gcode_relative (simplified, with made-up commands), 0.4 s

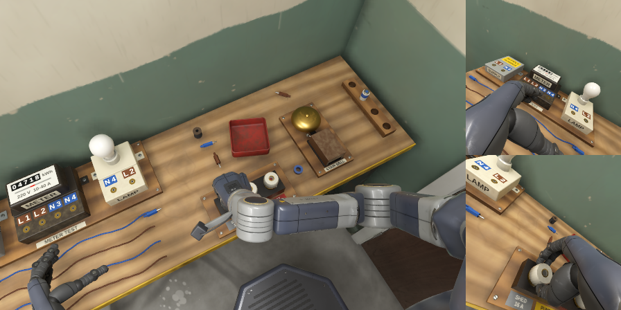R 400 63 78, 0 1 -100, 100 -7 0, 28, tips 7 25 123, 25 67 124, 7 71 125, -10 42 56, -22 42 51. L 401 402 170, 56 -60 -57, -73 -69 1, 96, tips 15 12 123, 21 -106 124, 4 -106 125, -13 -107 122, -28 -104 102. Base. Camera 169 142 854, 39 -17 -90, -45 -89 -2

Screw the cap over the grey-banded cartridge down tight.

T1 G91 G1 X-0.4 Y-0.1 Z-0.2 A0.3 B-0.3 C-11.1 S12.5
T1 M100 (thumb) 6.0 0.1 -0.5
T1 M100 (index) 0.1 2.9 1.8
T1 M100 (middle) -0.2 -0.9 -0.9
T2 G91 G1 X0.1 Y-0.3 Z0.2
M100 (base) 0.1 0.2 0.0
